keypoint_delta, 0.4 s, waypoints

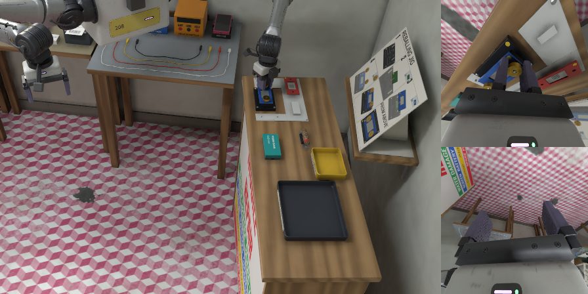R -449 963 1153, 4 100 -2, -94 3 -35, 94. L 230 1211 1549, 0 100 0, 80 0 60, 25. Base. Camera 1262, 4 71 70, 100 -5 0

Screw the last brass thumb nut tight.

R500500500 L500500500512500509488500491 B500500500
